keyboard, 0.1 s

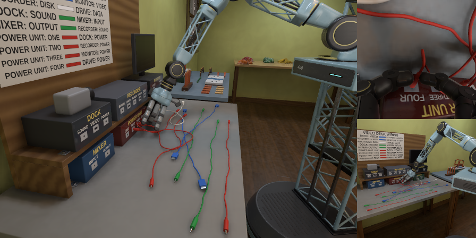R -133 396 1002, -43 88 -20, 11 -16 -98, 8, tips 0 -17 157, 30 124 157, 0 15 160, -30 124 158. Camera 421, 1 35 94, 100 -2 0

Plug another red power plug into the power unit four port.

> x8 thumb 0 6 -3 middle 0 -8 -8 ring 0 -3 3
